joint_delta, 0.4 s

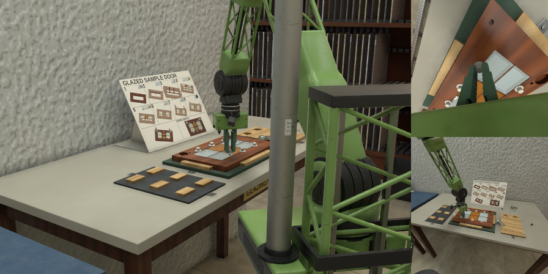R joints -16 27 134 -1 19 12, 591 155 37, 0 0 -100, -10 100 0, 12. Torso joints 558. Base. Camera -949 508 497, 95 -17 -25, -17 -99 0

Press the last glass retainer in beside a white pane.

R500502501500497500488 B500500500
